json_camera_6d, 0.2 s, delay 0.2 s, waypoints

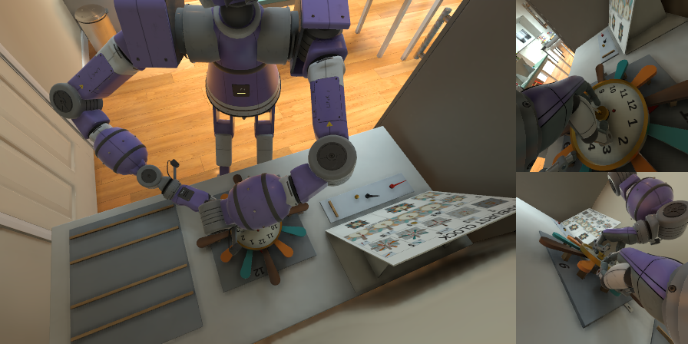R -141 128 799, 46 60 66, 79 7 -61, 0, tips 33 78 95, 29 109 121, 5 40 64, -10 37 58. L -9 159 766, -3 48 88, -83 48 -28, 21, tips 17 -22 107, 17 -72 107, 6 -43 72, -10 -40 64. Base. Camera 785, 3 -48 -88
{"right": {"position": [-0.141, 0.128, 0.799], "rotation": [0.411, -0.797, 0.443, 0.790, 0.069, -0.610], "gripper": 0.000, "thumb": [0.033, 0.078, 0.095], "index": [0.029, 0.109, 0.121], "middle": [0.005, 0.040, 0.064], "ring": [-0.010, 0.037, 0.058]}, "left": {"position": [-0.009, 0.159, 0.766], "rotation": [0.554, 0.739, -0.383, -0.832, 0.476, -0.284], "gripper": 0.021, "thumb": [0.017, -0.022, 0.107], "index": [0.017, -0.072, 0.107], "middle": [0.006, -0.043, 0.072], "ring": [-0.010, -0.040, 0.064]}, "base": [0.000, 0.000, 0.000]}

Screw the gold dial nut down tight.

{"right": {"position": [-0.139, 0.131, 0.804], "rotation": [0.411, -0.797, 0.442, 0.804, 0.089, -0.588], "gripper": 0.000, "thumb": [0.033, 0.078, 0.095], "index": [0.028, 0.113, 0.120], "middle": [0.005, 0.040, 0.064], "ring": [-0.010, 0.037, 0.058]}, "left": {"position": [-0.009, 0.161, 0.766], "rotation": [0.978, 0.198, -0.070, -0.207, 0.858, -0.470], "gripper": 0.020, "thumb": [0.017, -0.022, 0.107], "index": [0.016, -0.072, 0.108], "middle": [0.006, -0.044, 0.073], "ring": [-0.010, -0.040, 0.065]}, "base": [0.000, 0.000, 0.000]}
